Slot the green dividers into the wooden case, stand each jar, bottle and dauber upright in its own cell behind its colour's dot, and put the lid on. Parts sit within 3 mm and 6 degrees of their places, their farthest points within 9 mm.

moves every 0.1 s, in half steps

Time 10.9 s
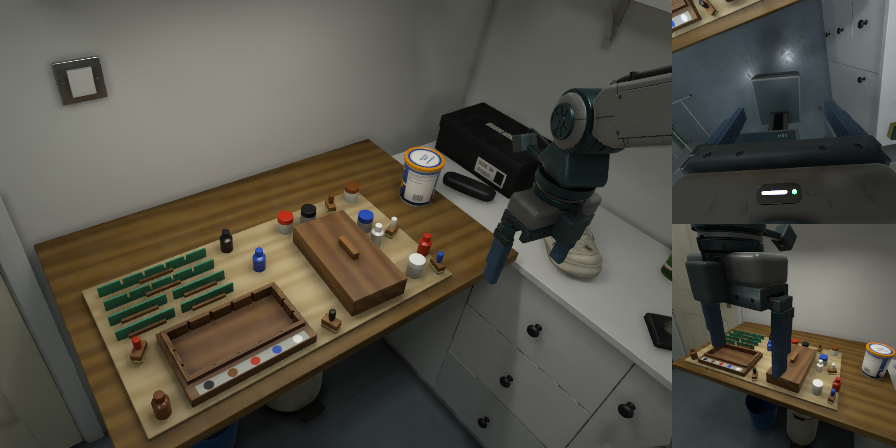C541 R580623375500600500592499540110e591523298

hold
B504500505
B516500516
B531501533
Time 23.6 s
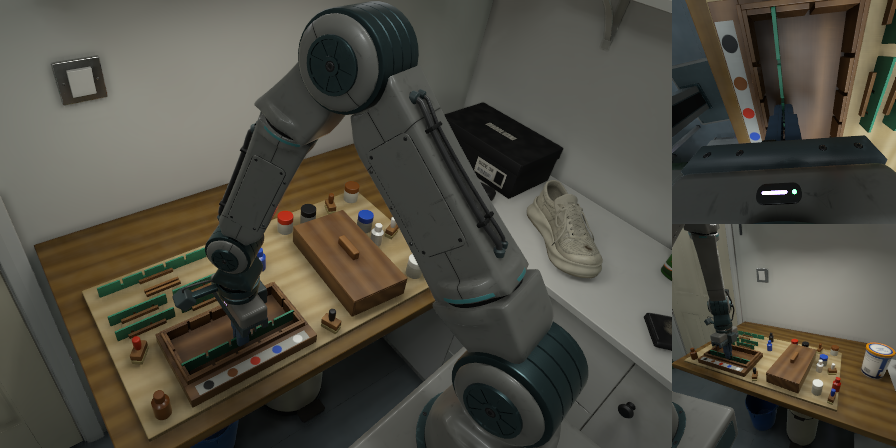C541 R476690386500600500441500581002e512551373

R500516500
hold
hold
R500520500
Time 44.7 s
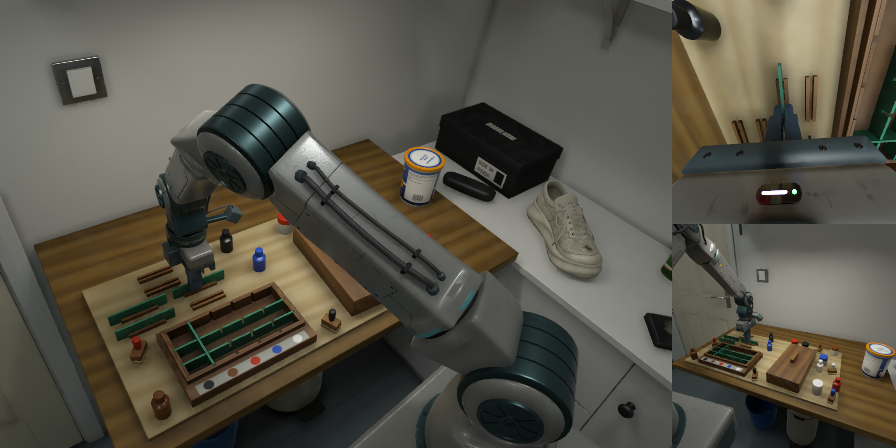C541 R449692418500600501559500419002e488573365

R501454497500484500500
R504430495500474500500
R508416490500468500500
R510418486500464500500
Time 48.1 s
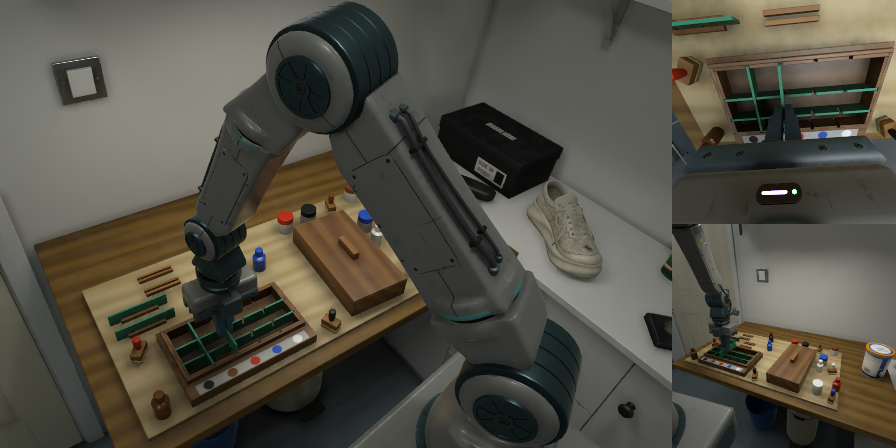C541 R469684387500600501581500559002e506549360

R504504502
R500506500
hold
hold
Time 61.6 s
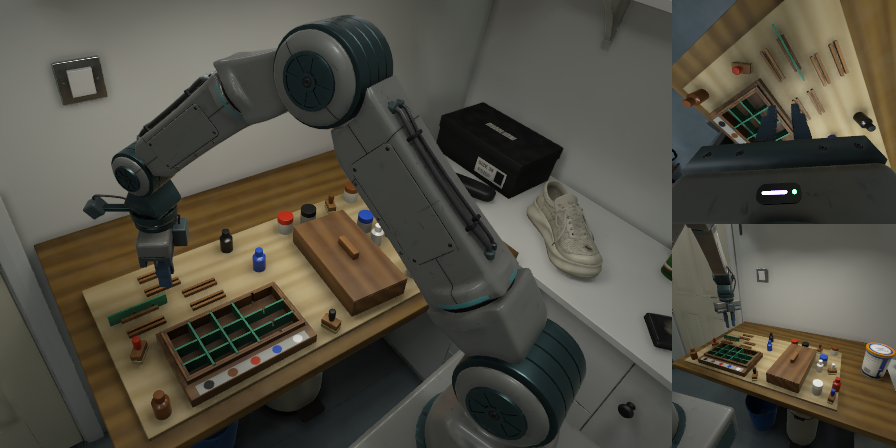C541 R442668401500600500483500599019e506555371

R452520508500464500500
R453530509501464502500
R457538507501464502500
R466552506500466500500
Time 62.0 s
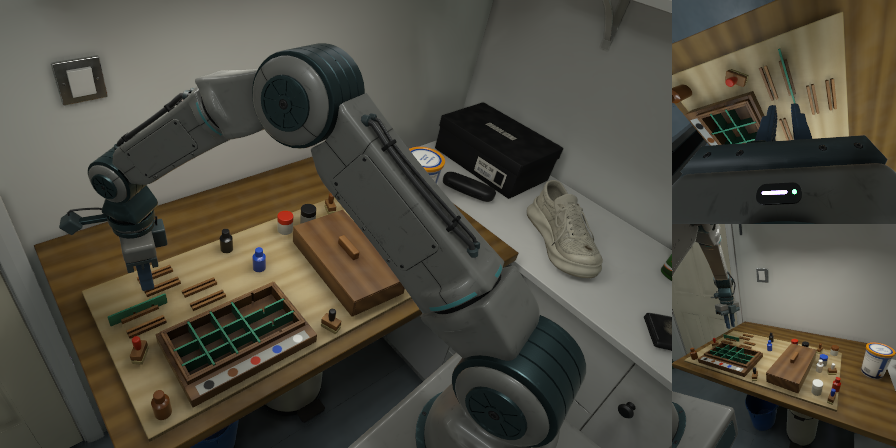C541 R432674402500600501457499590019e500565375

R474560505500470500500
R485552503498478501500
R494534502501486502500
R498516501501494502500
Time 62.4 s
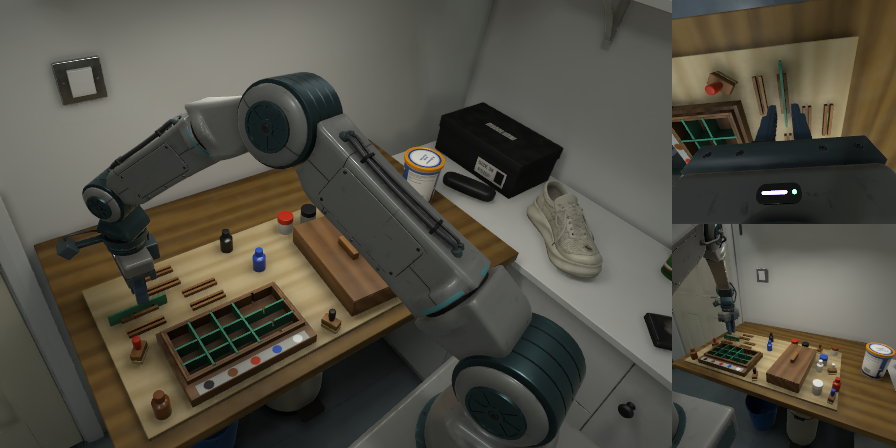C541 R429685403500600500442500581019e496574378

hold
hold
hold
R500518500
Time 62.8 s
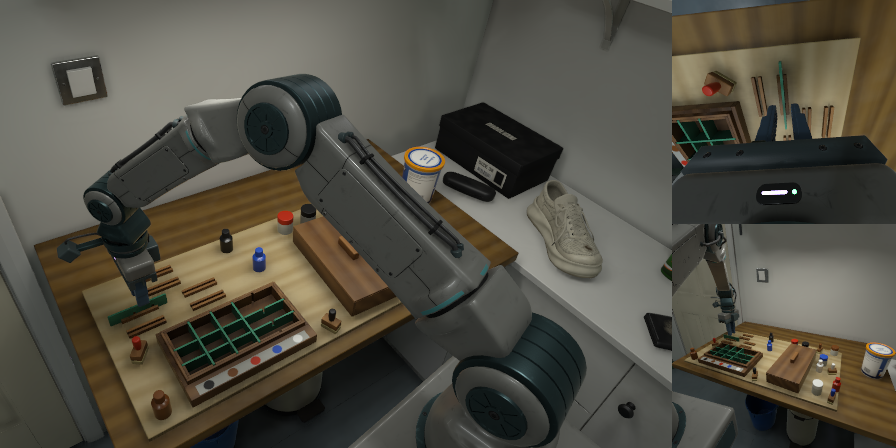C541 R428686403500600500441499581019e496574378

R500536500
R500536500
R500522500
R503510501
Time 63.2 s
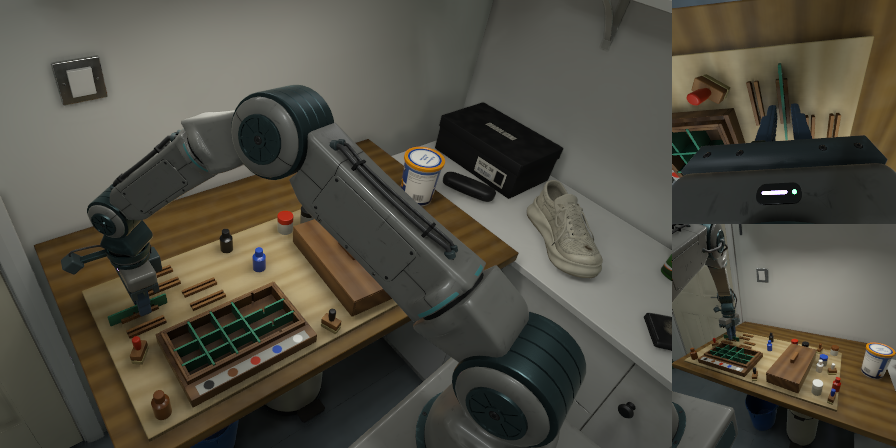C541 R428692403500600500441500581019e494578379

R501504502
hold
R500500500500500500481
hold
hold
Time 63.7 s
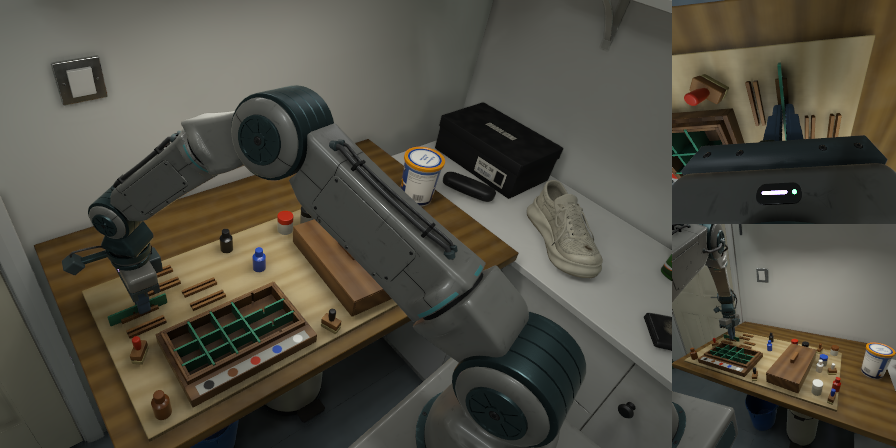C541 R429693403500600500441499581003e494578379

hold
R500494500500502500500
R502474499500508500500
R506450498500516500500
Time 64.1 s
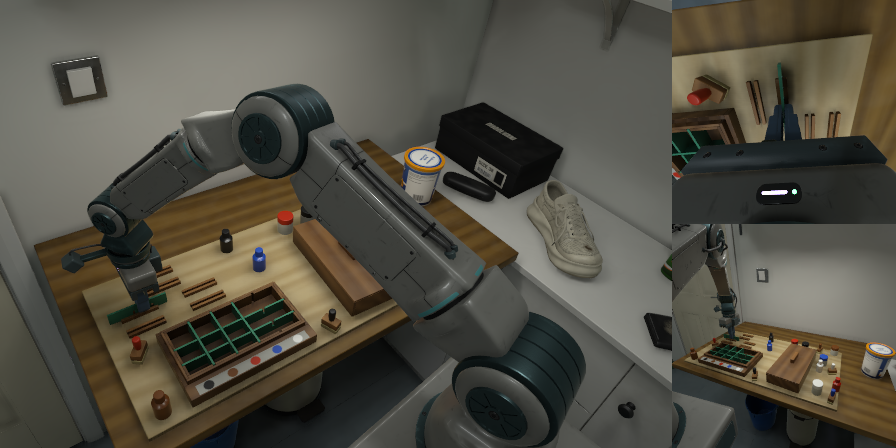C541 R429691403500600500443499582002e494577379

R516428499500526500500
R528420498500536500500
R539432498500538500500
R548450497499538498500
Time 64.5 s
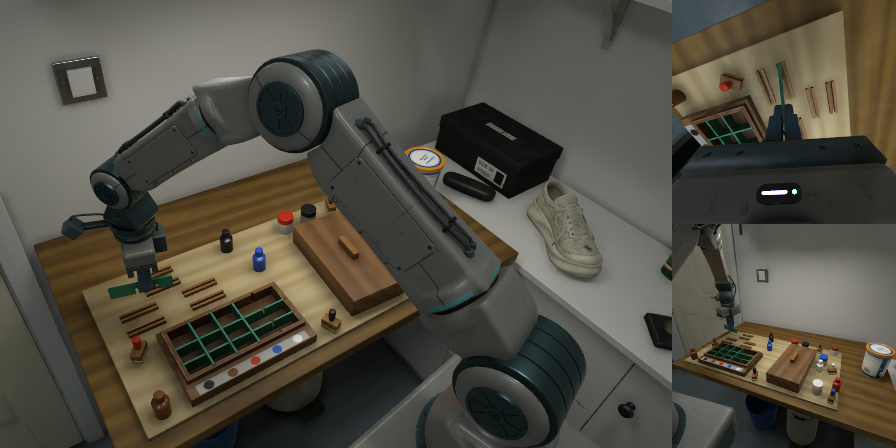C541 R434675403499600501464499593002e500564375

R554470498499538498500
R555482497500538500500
R558492497500540500500
R558496497500540500500
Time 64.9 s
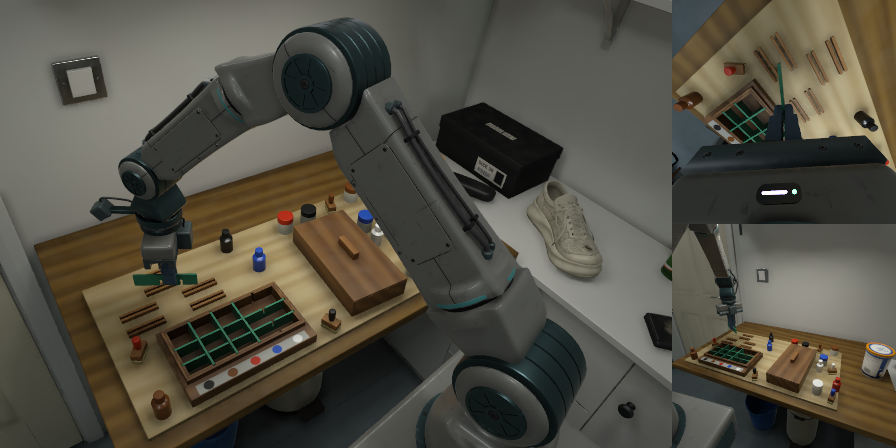C541 R446671402499600501493499600002e507555371

R558498497499538498500
R557500496499538498500
R558500497500538500500
R557500496500538500500
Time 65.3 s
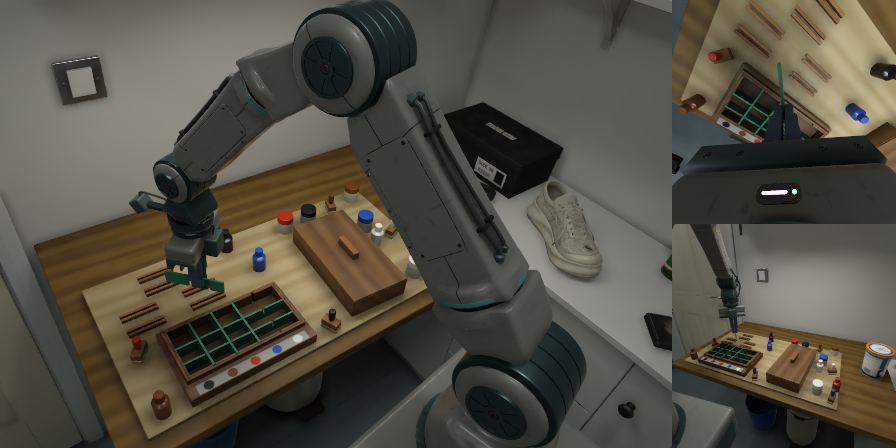C541 R458670401500600501522499598002e512549368

R558502497500538500500
R558506497500538500500
R557506496500538500500
R557510496499538498500
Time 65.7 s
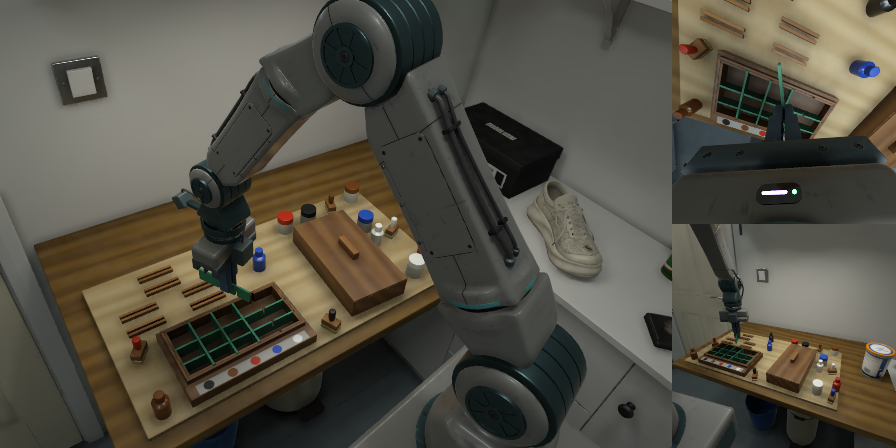C541 R471671400500600501549499587002e516544365

R555514497499538498500
R557522498500538500500
R551530497500538500500
R544538497500534500500
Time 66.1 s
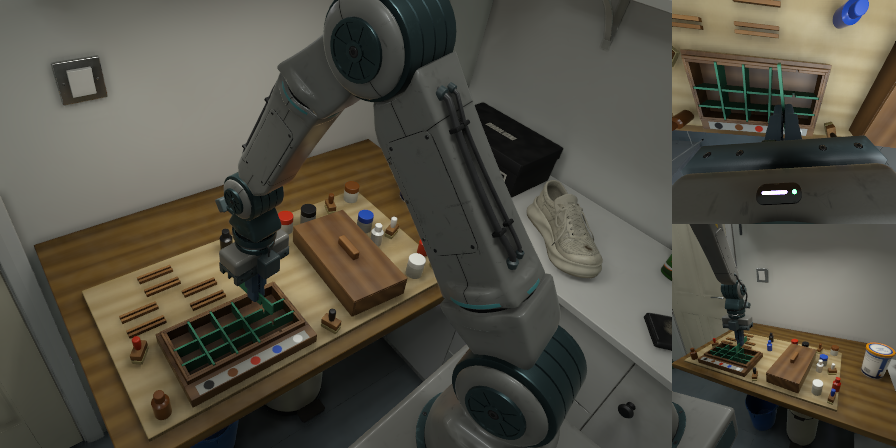C541 R483676399500600500572500570002e518543365

R526540499500524500500
R513534501500516500500
R504518499
hold
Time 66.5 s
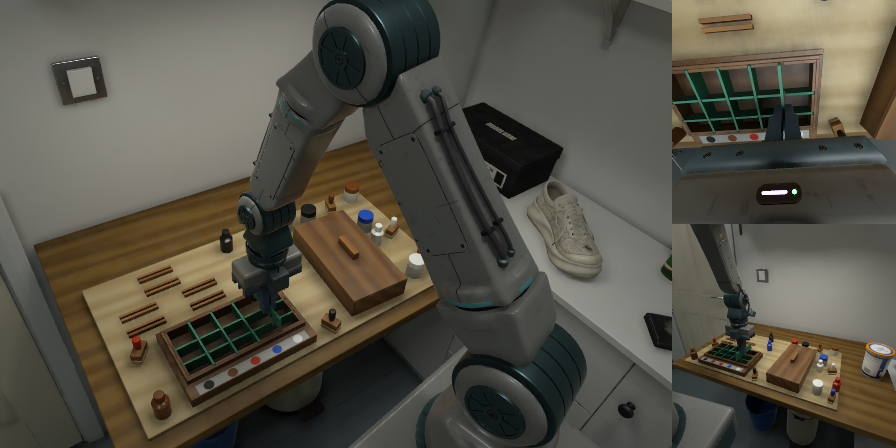C541 R487683399500600500580500560002e516546368

hold
R500500500
R500502500
R500508500500502500500
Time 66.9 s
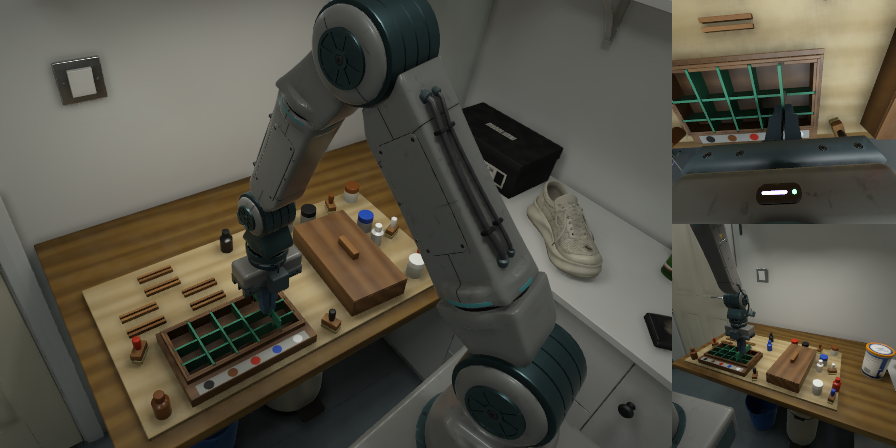C541 R487683399500600500580500560002e516546368

R502512499
R504510502500502500500
R505504504
R504504502
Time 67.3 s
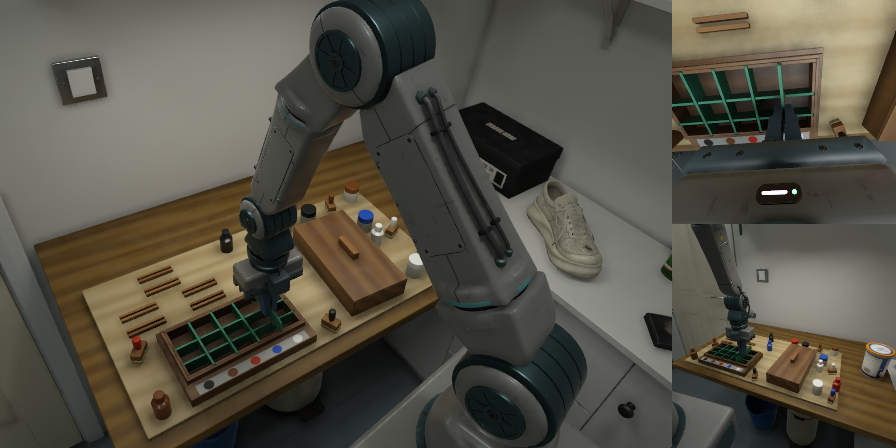C541 R487685399500600500581500559002e515547369

R500504500
R499504498
hold
hold
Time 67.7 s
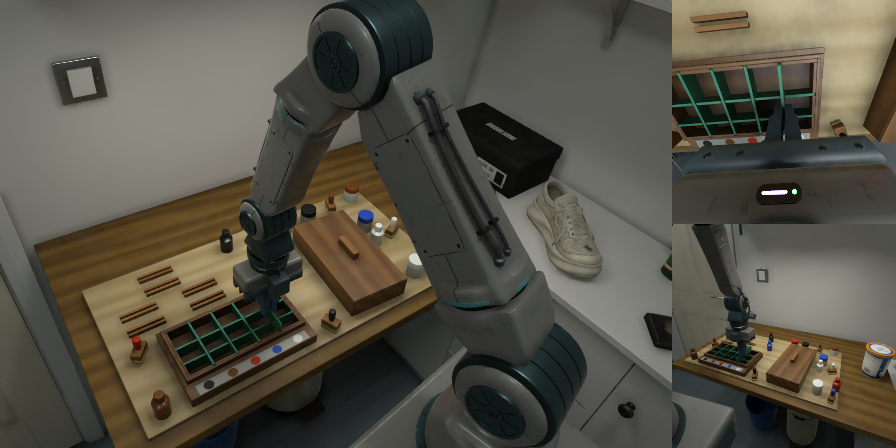C541 R487685399500600500581500559002e515547369

hold
R500514500
R500526500
R500528500
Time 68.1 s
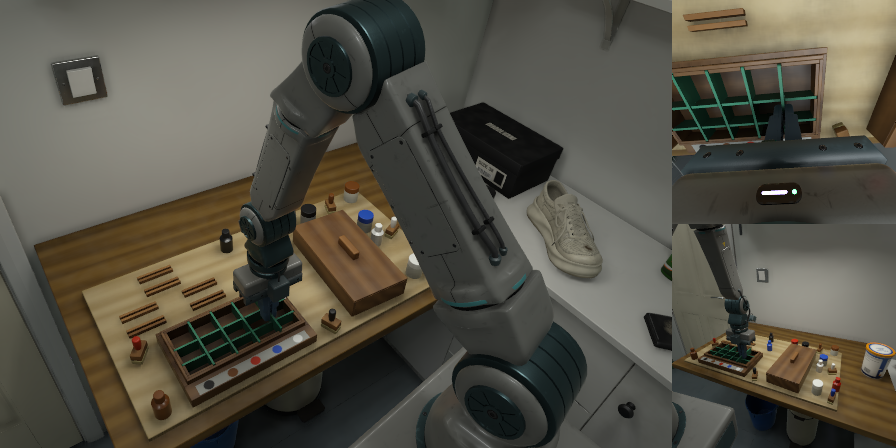C541 R487689399500600500581500559002e513549371

R500522500
R500516500
R500512500
R500510500
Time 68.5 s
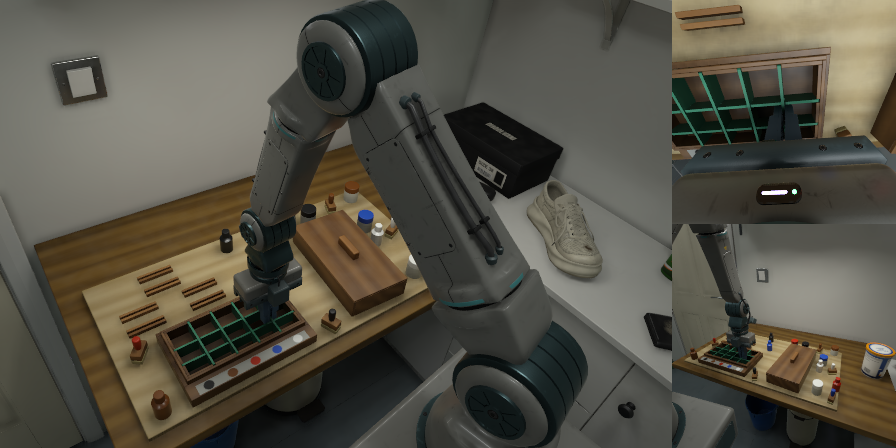C541 R487691399500600500581500559002e512551372

hold
hold
R500506500
R500502500500500500511
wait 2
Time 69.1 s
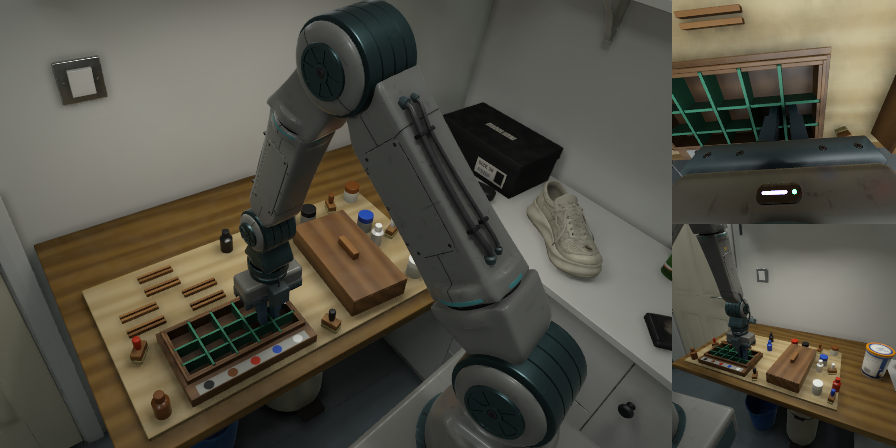C541 R487691399500600500581500559013e512551372

hold
R500494500
R500476500
R500458507
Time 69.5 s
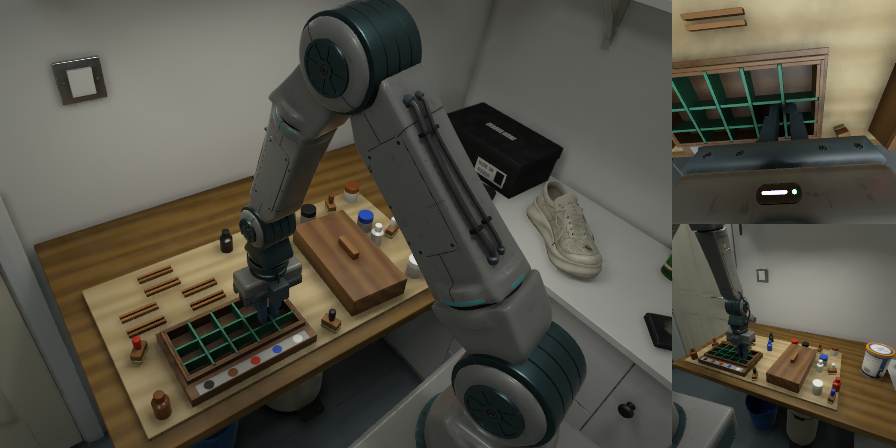C541 R487688399500600500581500559013e513550371

R501450533
R502454564
R502470590500502500500
R504486603500502500536e508520538
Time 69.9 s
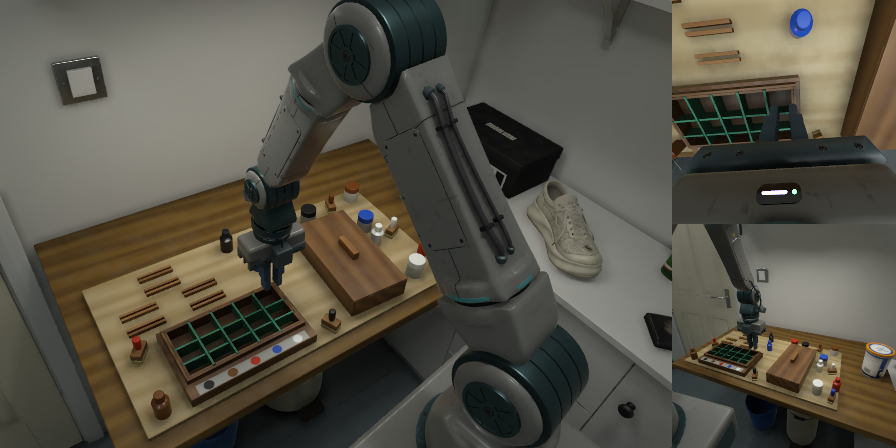C541 R488680414500600500581500558013e518547373

R504496608500502500500
R503498606
R504500608
R504500608500502500500
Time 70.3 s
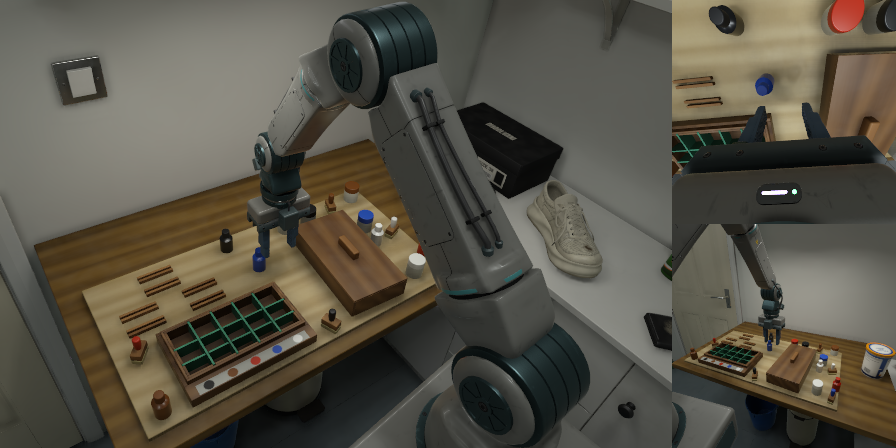C541 R489679437500600500582500557049e519555383

R502502607
R503502606
R503504602503502501500
R503504592
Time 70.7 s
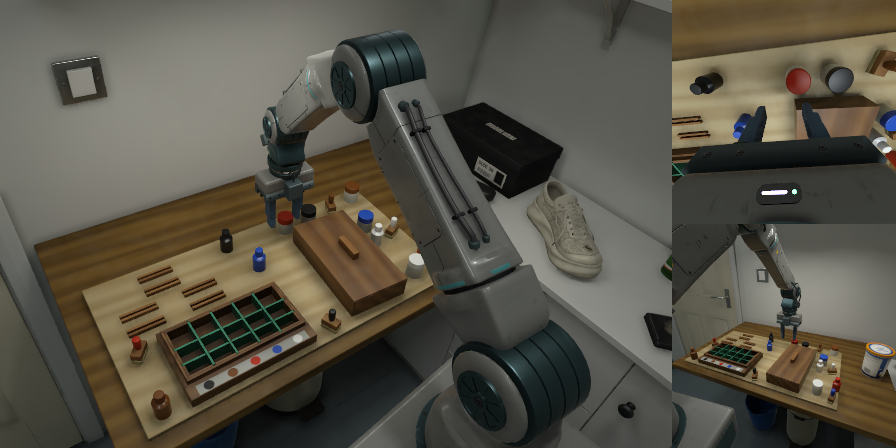C541 R490680460500600500583499556049e521566395

R501506567
R502506542
R501504519
hold
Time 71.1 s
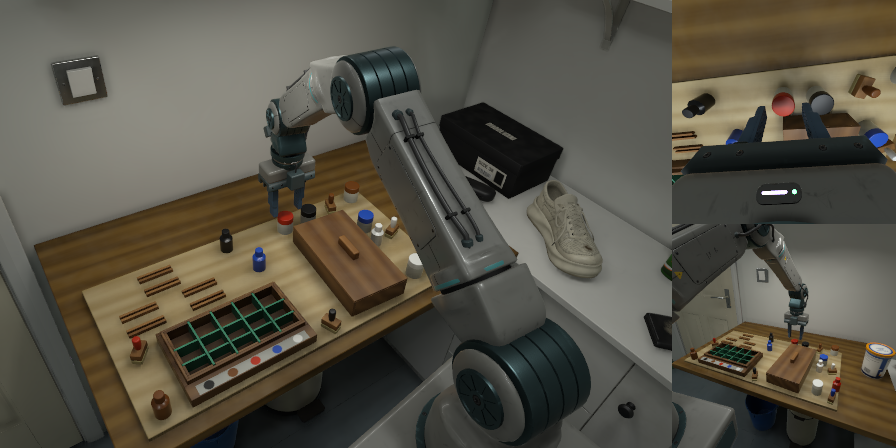C541 R490681468500600501583499556049e521573400

hold
R499518498
R497536499
R498536501
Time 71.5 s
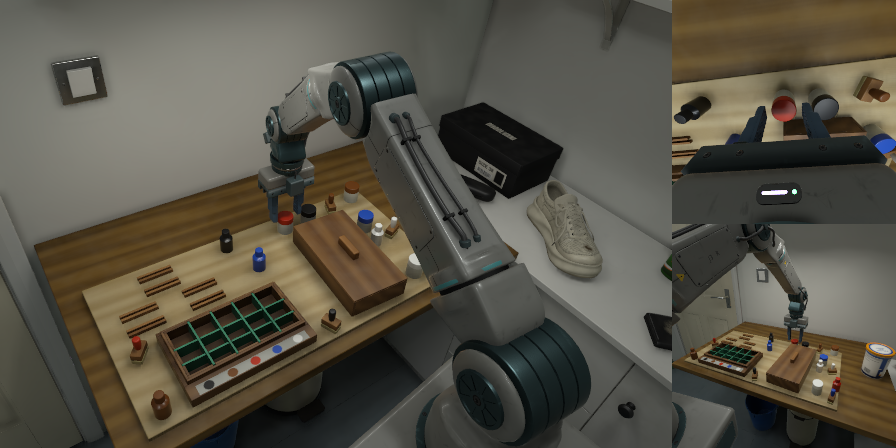C541 R490686467500600501583499556049e521575401

R500524500
R502512499
hold
hold
R500498500500500500482
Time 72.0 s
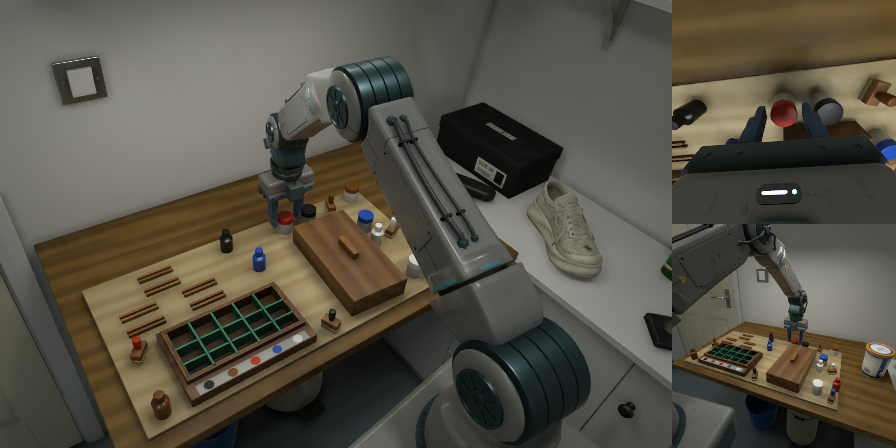C541 R490688467500600501583499556049e520577402

hold
hold
hold
R500498500
R499480498
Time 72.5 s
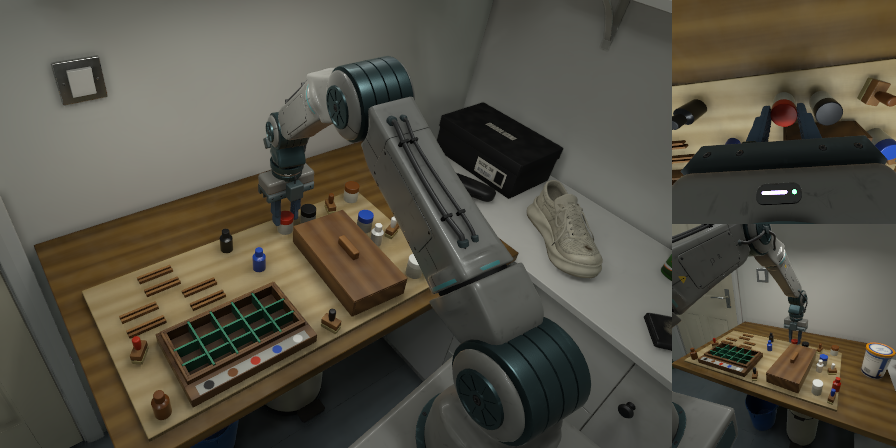C541 R490688467500600501583499556035e520577402

R497456492
R494434473
R488426453
R479440430
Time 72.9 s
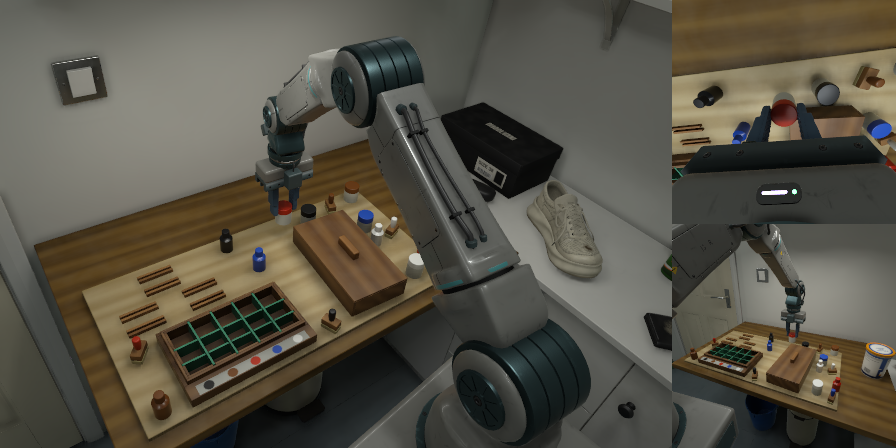C541 R488674460500600501583499556035e521563393

R473464412
R471486402
R469496400
R471500399
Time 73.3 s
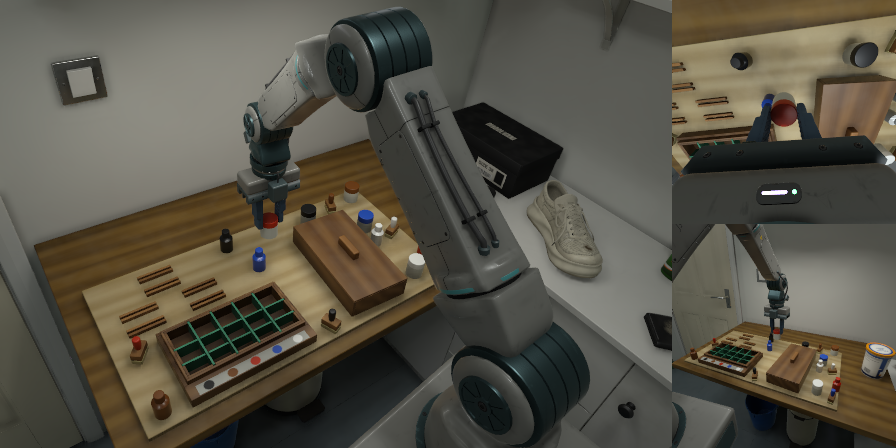C541 R482671442500600501583499556035e518555383

R472500401
R471502402
R469502400
R469506400
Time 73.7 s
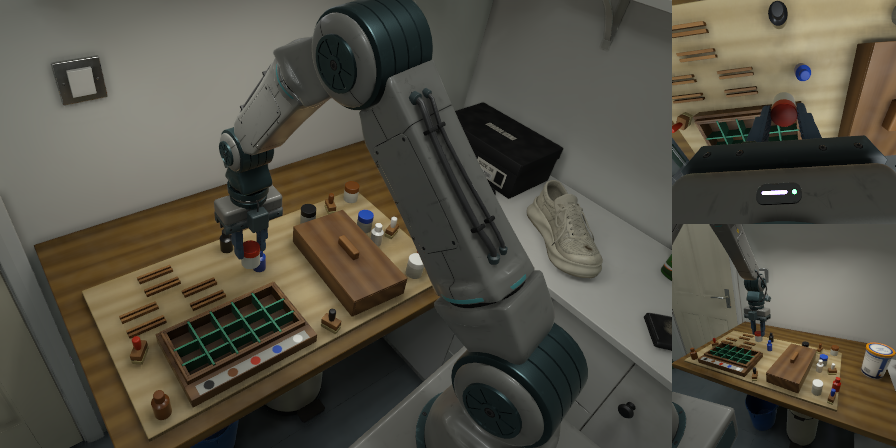C541 R475671421500600501583499556035e515549372

R471510402
R473518410
R478524421
R486526447
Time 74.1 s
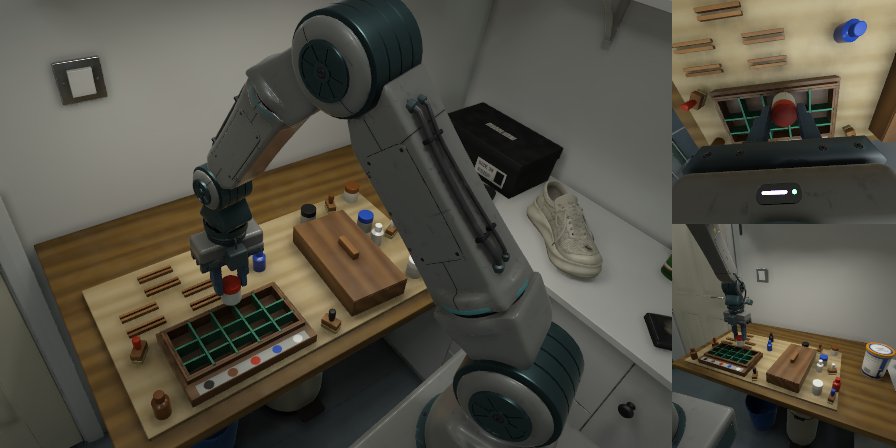C541 R469675401500600501583499556035e511547363

R492524474
R497516492
hold
hold
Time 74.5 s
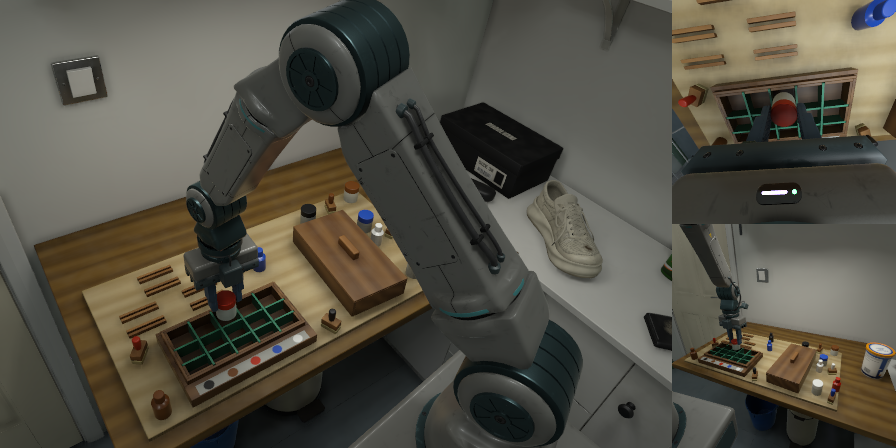C541 R468678398500600501583499556035e509548363

hold
R500512500
R500526500
R500532500
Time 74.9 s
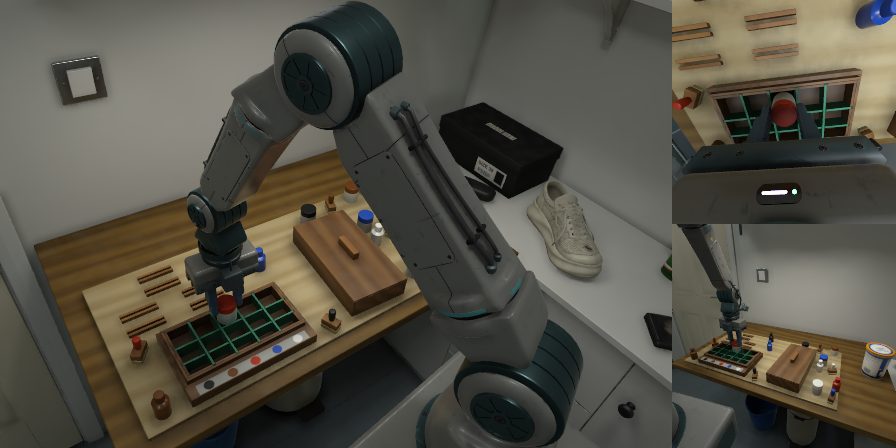C541 R468682398500600501583499556035e507550364

R500528500
R500520500
R500514500
R501508502
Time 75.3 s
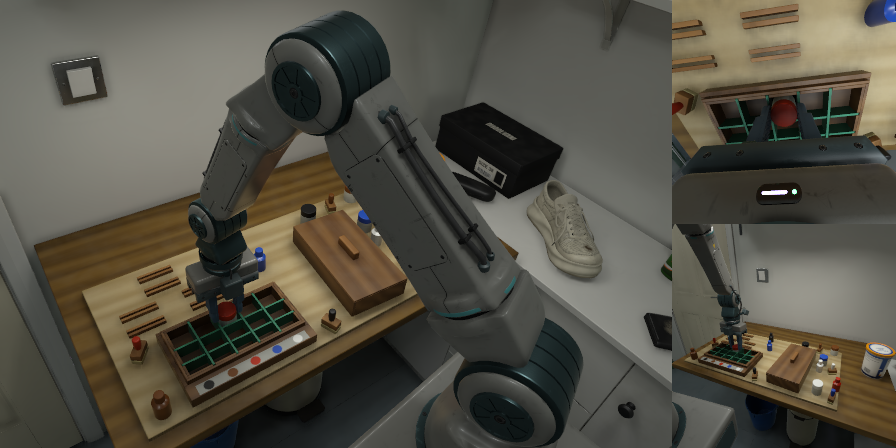C541 R468686398500600501583500556035e505553365

hold
hold
hold
R500502500500500500510
R500502500500500500508
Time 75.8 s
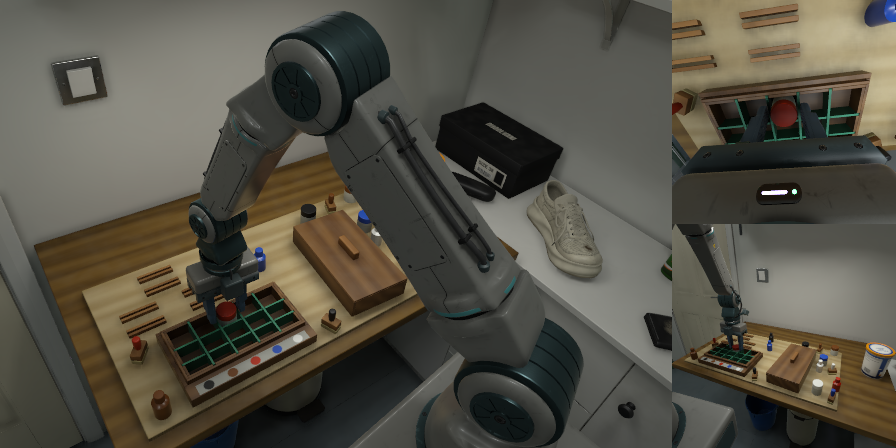C541 R468686398500600501583500556043e505553366

hold
hold
R501486502
R502464503
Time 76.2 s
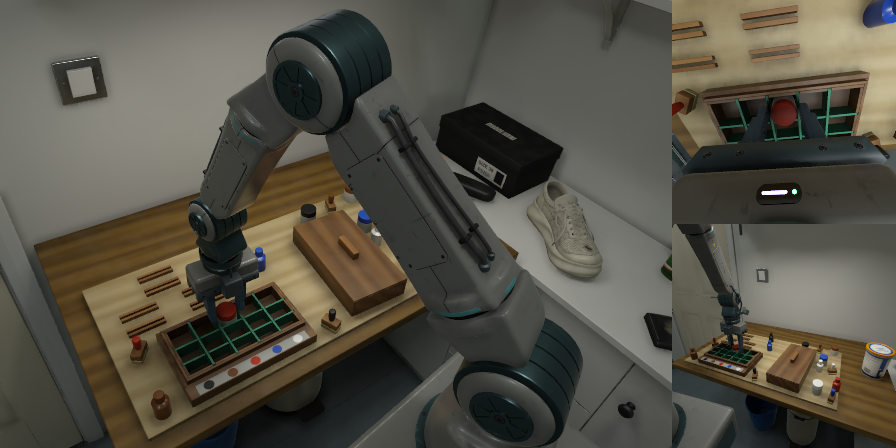C541 R468684398500600501583500556043e505552365

R512454526
R527458562
R538472590
R543484601
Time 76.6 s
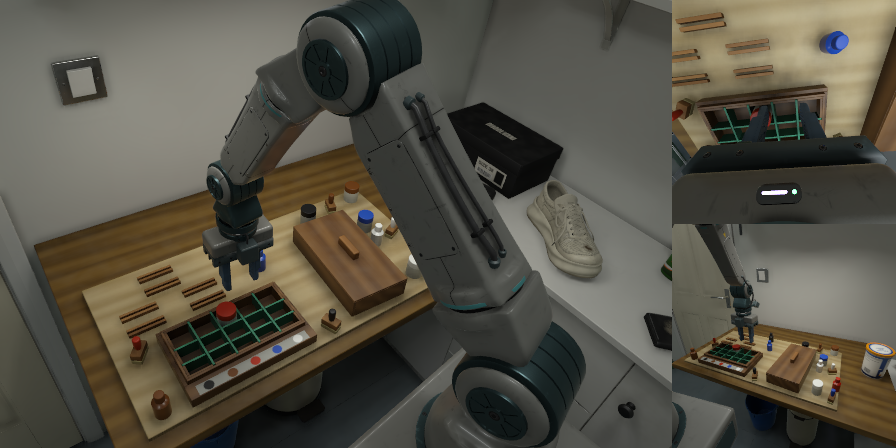C541 R475677412500600501583500556043e512549369

R543492601500500500506
R543496601
R543498601
R544498603
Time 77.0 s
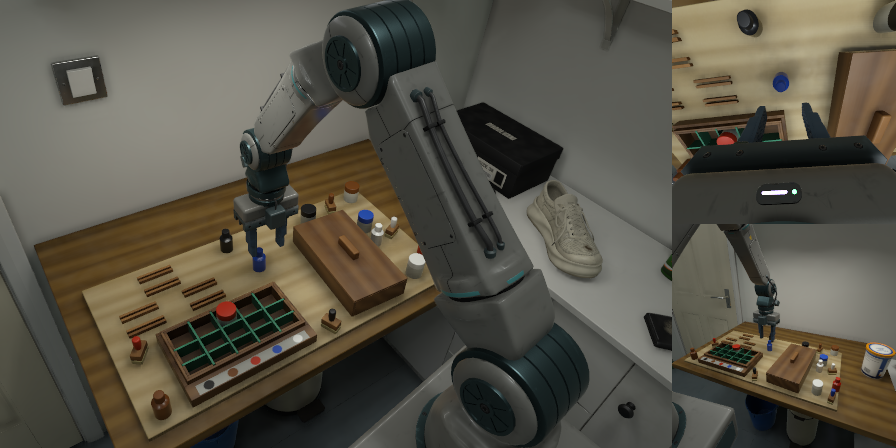C541 R484676434500600501583500556049e518553380

R544500603
R543502601500500500500
R543504601
R543504601
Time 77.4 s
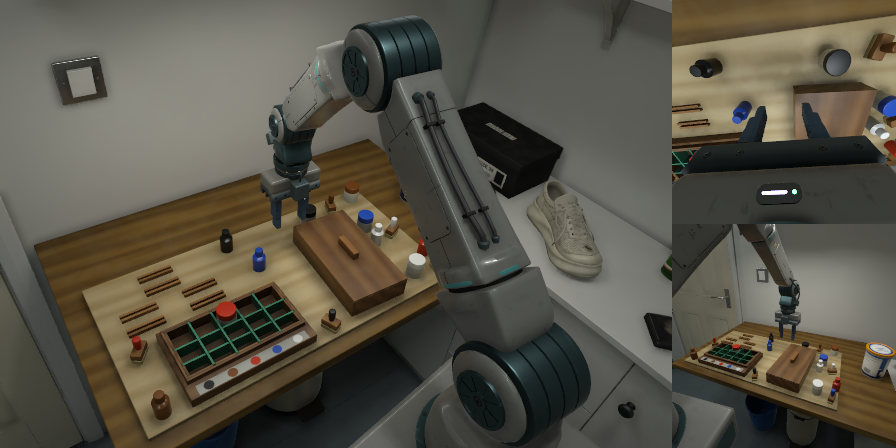C541 R494676456500600500583500556049e524560392

R542508599
R539514594
R531518575
R519520547
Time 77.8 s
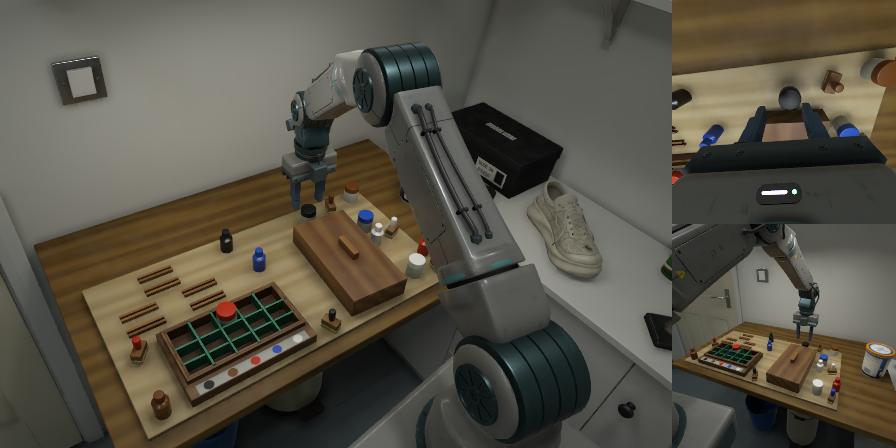C541 R502679474500600500583500556049e528572403

R509516521
hold
R500502500
hold
R500500500
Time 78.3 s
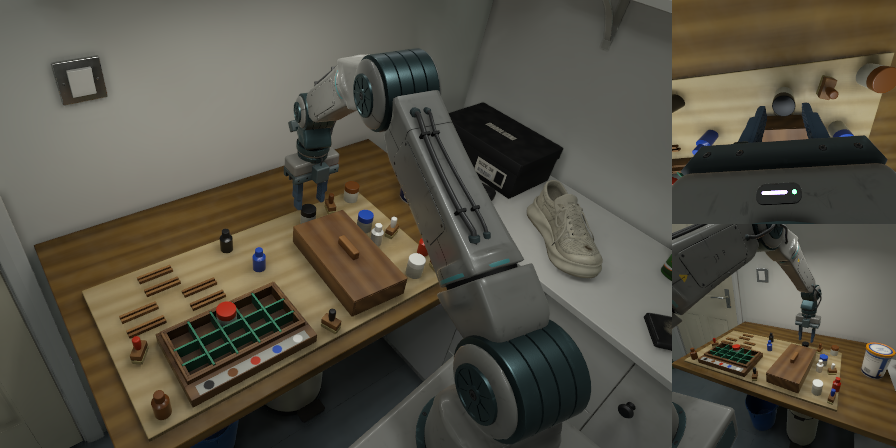C541 R503681475500600500583500556049e529574405

R500510500
R500526500
R500536500
R498530501
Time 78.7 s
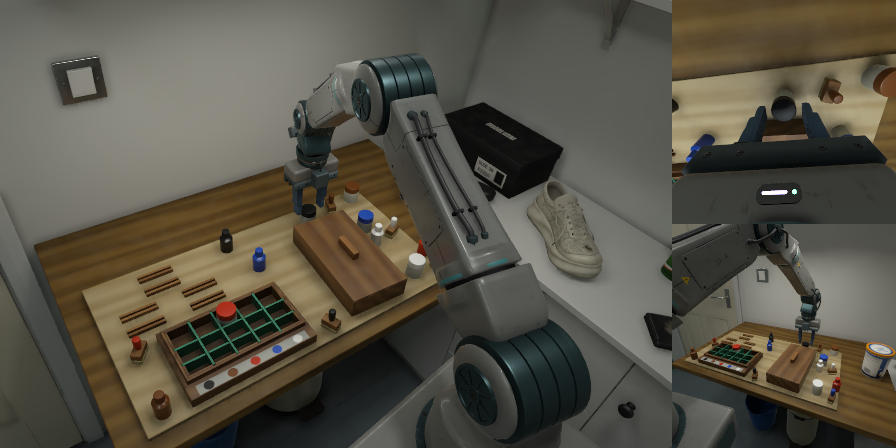C541 R503686475500600501583499556049e528577406

R500518500
hold
hold
R500500500500500500483
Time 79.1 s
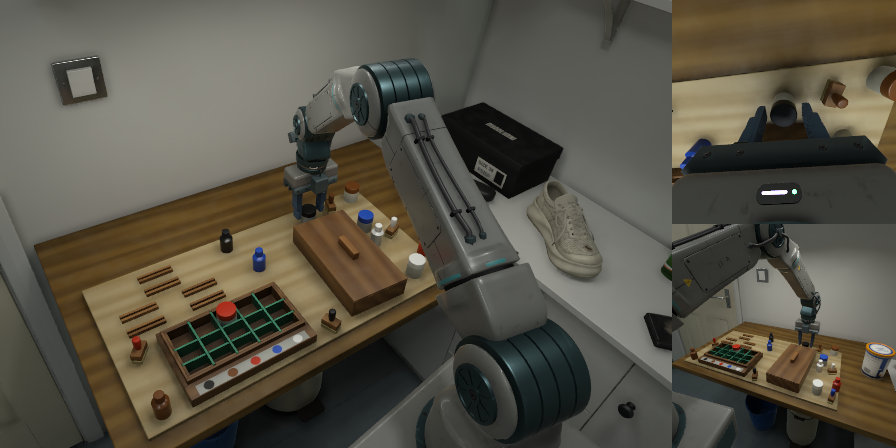C541 R503688475500600501583500556049e528578407

hold
hold
hold
R499496498
R499474498500500500496
